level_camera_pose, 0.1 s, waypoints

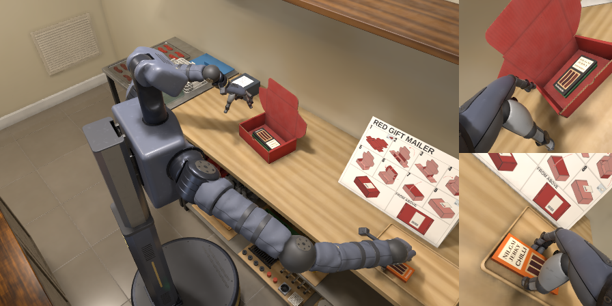R 486 1152 636, 0 100 0, 72 0 69, 54, tips 15 11 125, 24 80 125, 6 80 125, -10 40 65, -21 40 58. L -8 1022 1327, 0 100 0, -95 0 -30, 96, tips 15 12 123, 23 -104 125, 6 -107 125, -10 -40 66, -22 -39 60. Base. Camera 1975, -3 70 71, 100 5 0
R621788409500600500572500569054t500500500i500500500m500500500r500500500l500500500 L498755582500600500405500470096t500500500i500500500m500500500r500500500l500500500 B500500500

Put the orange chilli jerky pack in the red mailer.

R621788409500600500573500569038t501518498i499492499m500492498r500500497l501500497 L498755582500600500405500469096t500500501i500499499m500500501
